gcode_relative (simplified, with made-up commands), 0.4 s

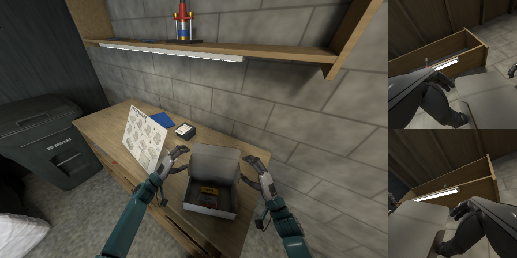R 481 -123 218, 71 67 -20, 31 -4 95, 68, tips 15 4 124, 21 88 125, 4 87 125. L 482 126 218, 71 -68 -21, -31 -3 -95, 66, tips 13 -6 124, 21 -87 125, 4 -88 125. Base. Head 11 37. Camera 113 17 674, 78 16 -61, 20 -98 0

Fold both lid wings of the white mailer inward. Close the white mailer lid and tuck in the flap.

T1 G91 G1 X0.7 Y-1.9 Z-0.2 A2.7 B1.5 C-2.0 S67.7
T1 M100 (thumb) 1.1 1.2 -0.2
T2 G91 G1 X1.2 Y3.5 Z-0.1 A-2.8 B1.3 C2.6 S68.7
T2 M100 (thumb) 1.1 0.7 -0.1
